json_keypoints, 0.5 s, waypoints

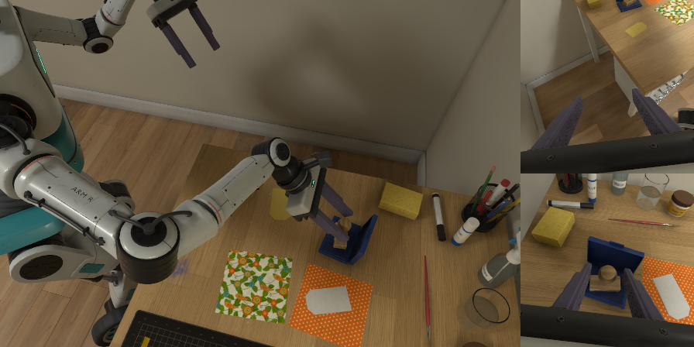R 589 -539 76, 47 -49 -73, -72 -69 0, 56. L 522 31 205, 25 -59 -76, -92 -38 0, 87. Camera 209 -818 846, 30 52 -80, 86 -51 -1
{"right": {"points": [532.7, -479.9, 163.4, 616.4, -513.2, 75.6, 561.6, -565.3, 75.7]}, "left": {"points": [491.8, 102.2, 297.1, 472.2, 10.4, 205.2, 571.0, 51.5, 205.5]}}

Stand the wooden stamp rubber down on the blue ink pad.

{"right": {"points": [496.8, -442.4, 244.1, 580.5, -475.8, 156.3, 525.7, -527.8, 156.3]}, "left": {"points": [491.6, 102.5, 297.3, 472.2, 10.6, 205.4, 570.9, 51.7, 205.6]}}
